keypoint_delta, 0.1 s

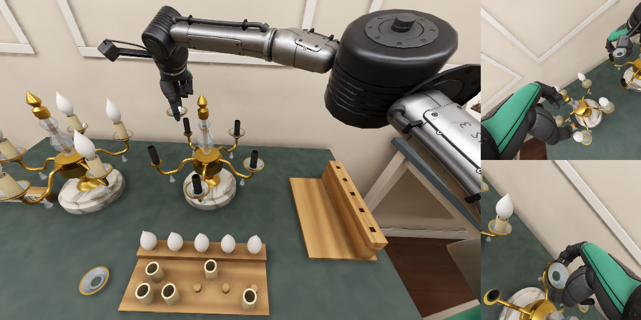R -167 246 495, 2 100 2, -27 -2 96, 51, tips 15 14 124, 24 80 125, 6 80 125, -10 43 56, -22 42 51. L -428 57 294, 1 100 -1, 3 -1 -100, 40, tips 15 -19 124, 24 -74 126, 6 -75 126, -10 -40 66, -21 -39 59. Base. Head -14 32. Camera 520, 2 65 76, 100 -4 0

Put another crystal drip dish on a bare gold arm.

R463509447497501516502501486t501512499i499495500m500495499r500500500l500500500 L500500500500500504500500495t501500500i499500500m500500500r500500500l500501499 B500500500
